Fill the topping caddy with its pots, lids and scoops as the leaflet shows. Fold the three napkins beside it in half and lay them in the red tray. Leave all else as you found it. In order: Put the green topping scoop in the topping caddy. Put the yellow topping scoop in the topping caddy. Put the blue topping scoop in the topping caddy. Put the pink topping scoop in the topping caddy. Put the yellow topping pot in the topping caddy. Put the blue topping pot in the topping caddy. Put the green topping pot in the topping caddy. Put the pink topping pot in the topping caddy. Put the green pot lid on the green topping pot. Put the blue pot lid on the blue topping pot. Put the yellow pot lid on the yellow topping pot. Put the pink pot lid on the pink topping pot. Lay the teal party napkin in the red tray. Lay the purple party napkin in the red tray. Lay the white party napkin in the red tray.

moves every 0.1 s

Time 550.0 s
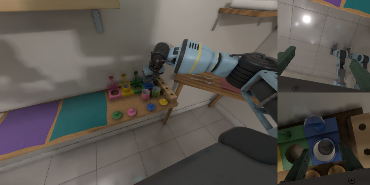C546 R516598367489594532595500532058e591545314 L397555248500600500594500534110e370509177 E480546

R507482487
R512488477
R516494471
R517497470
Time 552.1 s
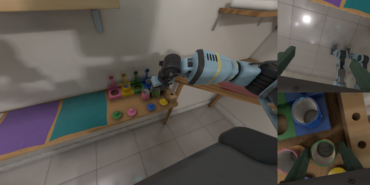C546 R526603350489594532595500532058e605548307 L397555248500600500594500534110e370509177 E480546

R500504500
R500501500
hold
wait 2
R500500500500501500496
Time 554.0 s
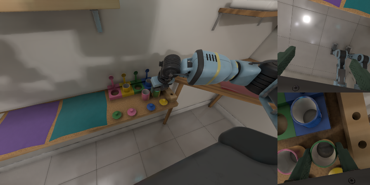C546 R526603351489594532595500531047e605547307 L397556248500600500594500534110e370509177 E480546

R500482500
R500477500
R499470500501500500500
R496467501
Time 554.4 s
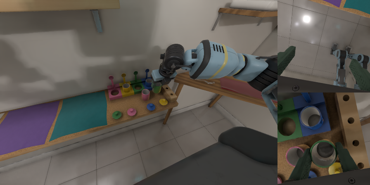C546 R526594351489594533595500531047e605543307 L397556248500600500594500534110e370509177 E480546

R486474505
R476485510
R470495512
R467498513
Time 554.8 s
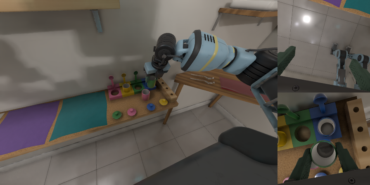C546 R516586355490594533595500531047e596541311 L397556248500600500594500534110e370509177 E480546

R467499513
R467500513e467495510
R468503513
R470506512
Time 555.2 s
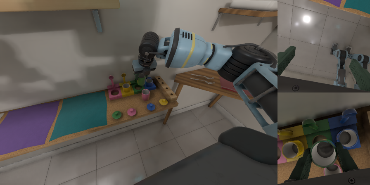C546 R503587360490594533595500531047e582539316 L397555248500600500594500534110e370509177 E480546

R481514507500499500500
R493520503
R499519501
R500514500
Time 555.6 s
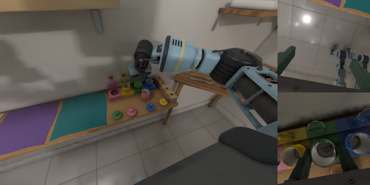C546 R498594362489594532595500532047e576543317 L397555248500600500594500534110e370509177 E480546

R500507500
hold
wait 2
R500500500
R500501500
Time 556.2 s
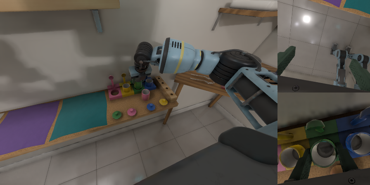C546 R498596362489594533595500532047e577544317 L397555248500600500594500534110e370509177 E480546

R500503500
R500505499
R500506499
R500505500
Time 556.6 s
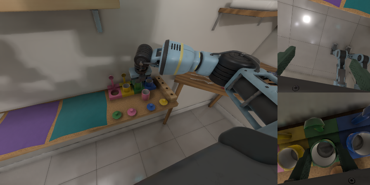C546 R498598362489594533595500532047e577545317 L397555248500600500594500534110e370509177 E480546

R500505500
R500505500
R500506500
R500506500
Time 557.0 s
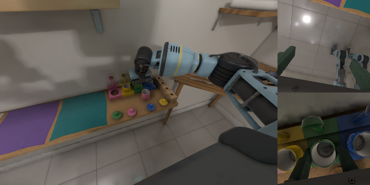C546 R498600362489594533595500532047e577546317 L397555248500600500594500534110e370509177 E480546

R500506500
R500505500
R500506500
R500506500
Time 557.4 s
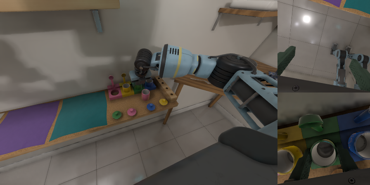C546 R498602362489594533595500532048e577547317 L397555248500600500594500534110e370509177 E480546

R500500500
hold
hold
hold
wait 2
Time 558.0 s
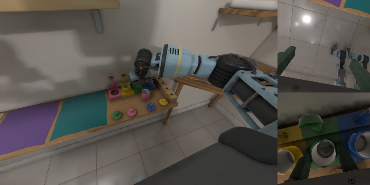C546 R498602362489594533595500532047e577547317 L397555248500600500594500534110e370509177 E480546

R500500500500500500510
hold
hold
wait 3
R501495499
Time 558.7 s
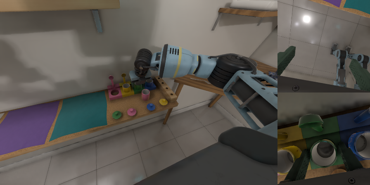C546 R498602362489594533595500532057e577547317 L397555248500600500594500534110e370509177 E480546

R501489499
R501482498
R502479495
R508482486
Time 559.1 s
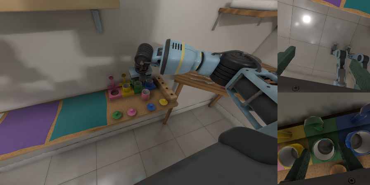C546 R499595361489594533595500532057e578544317 L397555248500600500594500534110e370509177 E480546

R515488477
R520494472
R520498472
R516503476499501500500
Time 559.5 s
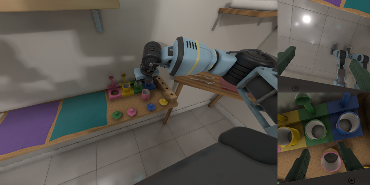C546 R506592350489594533595500532057e587542315 L397555248500600500594500534110e370509177 E480546

R512506482
R507510490
R503511496
R500508499
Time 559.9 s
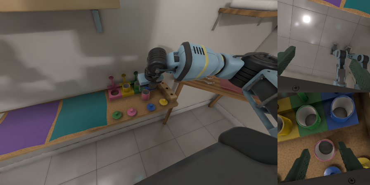C546 R509595345489594532595500531057e591544313 L397555248500600500594500534110e370509177 E480546

hold
hold
hold
R500502500
R500504501
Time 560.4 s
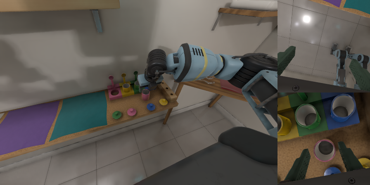C546 R509596345489594532595500531057e591545313 L397555248500600500594500534110e370509177 E480546

R500506500
R500508500500499500500
R499510500
R500511500
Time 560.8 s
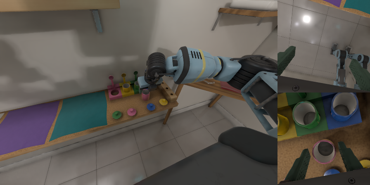C546 R509600345489594532595500532057e591546313 L397555248500600500594500534110e370509177 E480546

R500510500
R500508500
R500507500
R500505500
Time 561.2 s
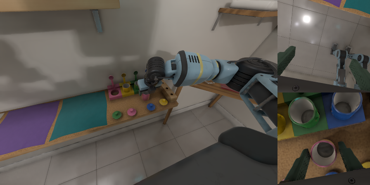C546 R509603345489594532595500532057e591548313 L397555248500600500594500534110e370509177 E480546

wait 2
R500500500
hold
R500500500501500500496
hold
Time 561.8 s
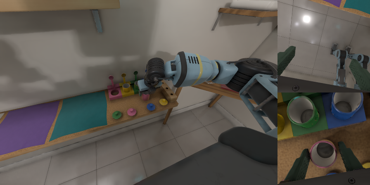C546 R509604345489594533595500532053e591548313 L397555248500600500594500534110e370509177 E480546

R500500500500500500496
hold
R500500500500500500496
hold
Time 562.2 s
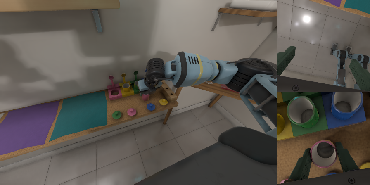C546 R509604345489594533595500532048e591548313 L397555248500600500594500534110e370509177 E480546

R500500500500500500496
hold
R500500500500500500496
R500500500500500500505
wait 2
R500495500
R500489500
R500481500e501488500
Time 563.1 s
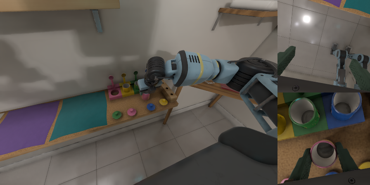C546 R509603345489594533595500532047e591547313 L397555248500600500594500534110e370509177 E480546

R500475499
R498469500
R495468500499500500500
R484475501
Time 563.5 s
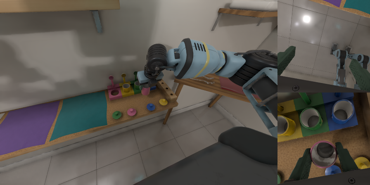C546 R508590345489594532595500532047e590542314 L397556248500600500594500534110e370509177 E480546

R473486503
R466495504
R463498504
R463500504
